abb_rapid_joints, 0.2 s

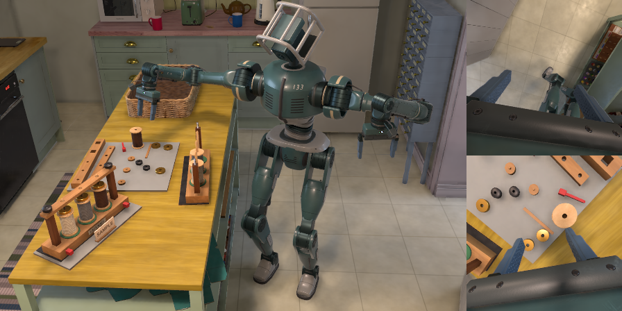R joints 130 108 -105 101 -98 98 4, 321 -592 175, 28 -5 -96, -19 -98 -1, 72. L joints 114 97 -87 120 -79 115 -126, 288 441 219, 0 1 -100, 48 -87 -1, 110. Torso joints 410. Base. Camera 1911 735 1179, -75 -41 -52, -47 88 -3
T_ROB_R: MoveAbsJ [130.1,108.0,-105.3,101.0,-98.3,98.5,3.6], vmax, fine, tool0;
T_ROB_R: g_MoveTo 71.9;
T_ROB_L: MoveAbsJ [114.3,96.7,-87.3,119.9,-79.0,114.6,-125.6], vmax, fine, tool0;
T_ROB_L: g_MoveTo 110.0;
Set_torso [409.7];
Set_base [0.0,0.0,0.0];

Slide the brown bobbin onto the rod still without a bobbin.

T_ROB_R: MoveAbsJ [127.7,106.2,-106.7,94.3,-100.4,94.7,5.4], vmax, fine, tool0;
Set_base [0.1,0.0,0.0];
